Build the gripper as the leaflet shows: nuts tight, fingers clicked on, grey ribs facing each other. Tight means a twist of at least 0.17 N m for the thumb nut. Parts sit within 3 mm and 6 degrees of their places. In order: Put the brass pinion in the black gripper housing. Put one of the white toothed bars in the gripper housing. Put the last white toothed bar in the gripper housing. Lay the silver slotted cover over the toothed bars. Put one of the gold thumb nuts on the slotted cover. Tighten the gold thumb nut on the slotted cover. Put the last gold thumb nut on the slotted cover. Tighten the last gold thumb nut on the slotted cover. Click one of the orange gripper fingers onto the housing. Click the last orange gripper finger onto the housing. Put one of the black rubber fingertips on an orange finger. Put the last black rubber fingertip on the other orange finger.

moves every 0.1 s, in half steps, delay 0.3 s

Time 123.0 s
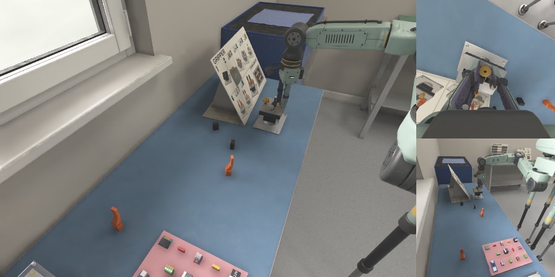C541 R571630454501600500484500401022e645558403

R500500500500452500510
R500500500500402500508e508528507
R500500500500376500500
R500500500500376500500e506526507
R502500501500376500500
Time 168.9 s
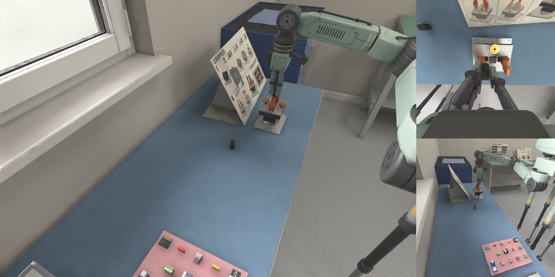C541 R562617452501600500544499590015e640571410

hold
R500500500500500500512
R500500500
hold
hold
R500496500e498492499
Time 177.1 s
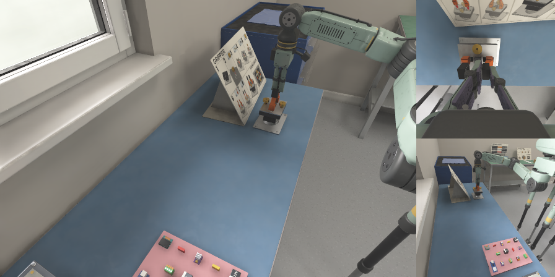C541 R567618462500600500544500590015e639572411

hold
hold
hold
hold
hold
R500486500e499486497
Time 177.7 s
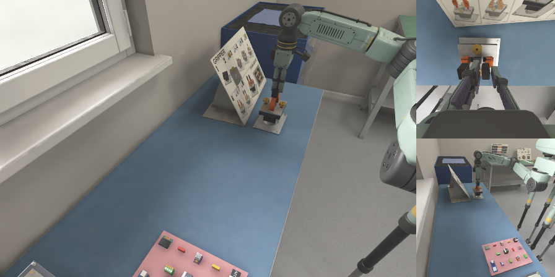C541 R567618462500600500544500590027e639572411

R500462500e495474496
R502438494e493466495
R504428484e499468491
R508422469500500500540e506460485
R512420453500500500540e515456478
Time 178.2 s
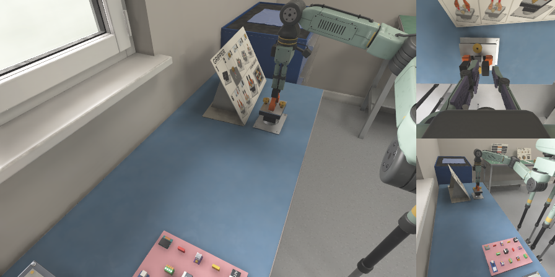C541 R567611462500600500544500590027e638568410

R514426450498500499540
R512440455498500499540
R507464473498500499540
R503486488500500500540
R502496496500500500540
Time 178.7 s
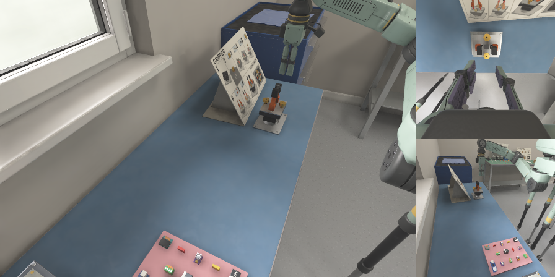C541 R569592452500600501544499590050e642559405

R500500500500500500532
R500500500
hold
hold
hold
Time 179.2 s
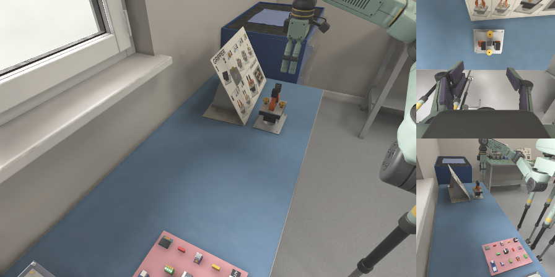C541 R570590450500600501544499590094e642558405

hold
hold
hold
hold
hold
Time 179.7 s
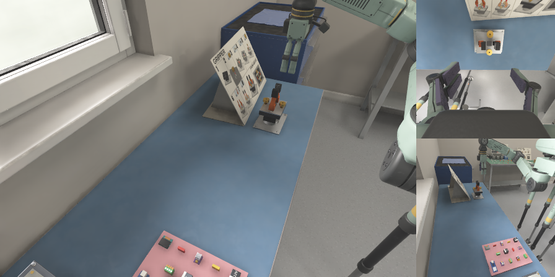C541 R570590450500600501544499590100e642558405

hold
hold
hold
hold
hold
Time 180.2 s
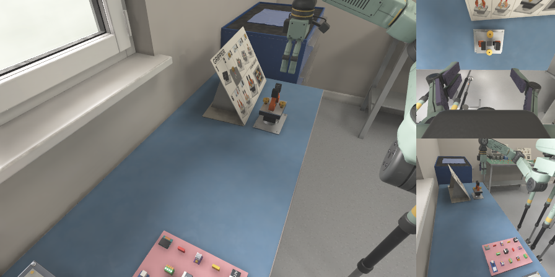C541 R570590450500600501544499590100e642558405

done
